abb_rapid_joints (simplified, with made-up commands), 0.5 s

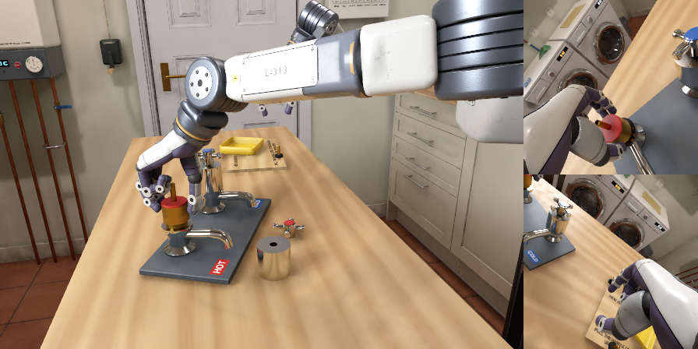R joints 81 24 -70 107 56 -88 56, 542 4 172, 0 0 -100, 93 36 0, 25, tips 15 19 124, 15 75 126, 7 44 74, -10 40 66, -21 40 59. L joints 104 65 -112 89 82 -46 23, 630 393 96, 0 0 -100, -99 12 0, 45, tips 15 -17 124, 23 -77 125, 6 -77 125, -10 -41 65, -21 -39 59. Torso joints 691. Base. Camera 335 944 368, 24 -91 -35, -97 -24 -4
T_ROB_R: MoveAbsJ [81.2,24.1,-69.9,107.4,55.6,-87.6,55.7], v10, fine, tool0;
T_ROB_R: g_MoveTo 25.4;
T_ROB_R: Set_thumb [14.9,18.9,124.1];
T_ROB_R: Set_index [15.0,74.9,125.7];
T_ROB_R: Set_middle [6.6,43.8,73.9];
T_ROB_R: Set_ring [-9.9,40.2,65.8];
T_ROB_R: Set_little [-21.1,39.6,59.4];
T_ROB_L: MoveAbsJ [103.6,64.7,-112.0,89.2,82.2,-45.5,22.6], v10, fine, tool0;
T_ROB_L: g_MoveTo 45.4;
T_ROB_L: Set_thumb [15.0,-16.6,124.4];
T_ROB_L: Set_index [23.4,-77.0,125.5];
T_ROB_L: Set_middle [6.2,-77.0,125.0];
T_ROB_L: Set_ring [-9.8,-40.6,65.4];
T_ROB_L: Set_little [-21.2,-38.8,59.5];
Set_torso [690.5];
Set_base [0.0,0.0,0.0];

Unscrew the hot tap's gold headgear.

T_ROB_R: MoveAbsJ [81.3,24.3,-70.6,107.4,55.6,-87.0,55.9], v10, fine, tool0;
T_ROB_R: Set_thumb [14.6,18.8,124.3];
T_ROB_R: Set_index [15.0,74.7,125.7];
T_ROB_R: Set_middle [6.6,43.8,73.8];
T_ROB_R: Set_ring [-9.9,40.2,65.6];
T_ROB_R: Set_little [-21.6,39.6,58.7];
T_ROB_L: MoveAbsJ [84.7,58.9,-85.3,66.2,116.0,-64.8,-53.3], v300, fine, tool0;
T_ROB_L: g_MoveTo 45.3;
T_ROB_L: Set_thumb [14.9,-16.9,124.4];
T_ROB_L: Set_middle [6.5,-77.6,124.8];
T_ROB_L: Set_ring [-9.8,-40.7,65.7];
T_ROB_L: Set_little [-21.0,-39.4,58.6];
Set_torso [693.2];
Set_base [0.0,0.1,0.0];
